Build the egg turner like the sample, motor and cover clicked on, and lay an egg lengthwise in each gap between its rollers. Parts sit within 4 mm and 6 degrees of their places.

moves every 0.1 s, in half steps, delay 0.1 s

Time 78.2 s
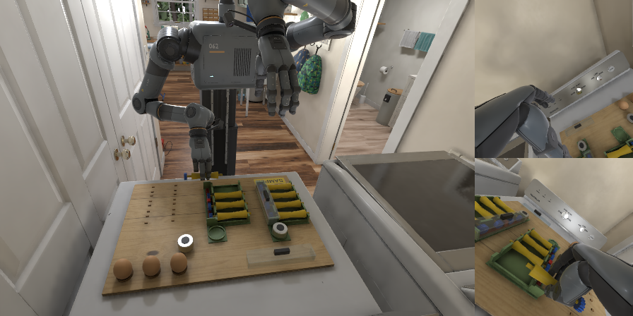C533 R479628426501600492517492402014t517531624i525561625m506561624r487542557e404598509 L519542386500600499473500596096t517513622i529394623m506393625r482393621e580504468

R573526498510500500500e561522464
R547532500510500500500e541514479
R520522501
hold
hold
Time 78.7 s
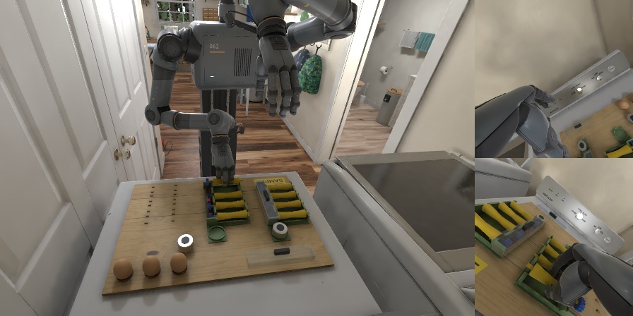C533 R496634426500600500518500402014t517531624i525561625m506561624r487542557e418603500 L519542386499600499473500596096t517513622i529394623m506393625r482393621e580505468

hold
R500500498500498498500
R502502498
R500514498500500498500
R500526500
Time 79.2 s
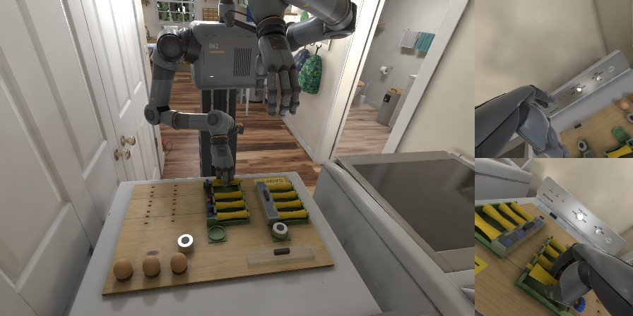C533 R496634426501600500519500402014t517531624i525561625m506561624r487542557e417603500 L519542386499600499473500596096t517513622i529394623m506393625r482393621e580505468

R500530500
R500526502
R500514502
hold
R500502500
